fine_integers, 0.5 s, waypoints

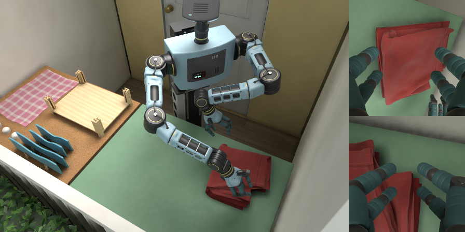R 634 -31 126, 38 49 -79, 79 -61 1, 26, tips 19 -21 131, 19 21 131, -19 22 131, -19 -22 131. L 336 -10 186, 28 37 -88, 54 70 47, 70, tips 19 43 131, 19 -43 131, -19 -43 131, -19 43 131. Base. Camera 1121 -461 1282, -65 18 -74, 33 94 -6
63372,-3145,12554,-24439,-12065,-8516,2569,1855,-2087,13126,1857,2102,13141,-1857,2179,13095,-1857,-2214,13083,33559,-963,18586,9284,27594,6844,6953,1856,4293,13100,1857,-4280,13088,-1857,-4299,13127,-1857,4261,13130,0,0,0

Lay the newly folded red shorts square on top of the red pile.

57940,-3177,11583,-24403,-12155,-8363,581,1855,-1118,13127,1857,982,13141,-1857,1248,13094,-1857,-1483,13081,33542,-952,18592,9283,27592,6851,7004,1856,4315,13099,1857,-4319,13087,-1857,-4338,13126,-1857,4299,13129,2,3,2
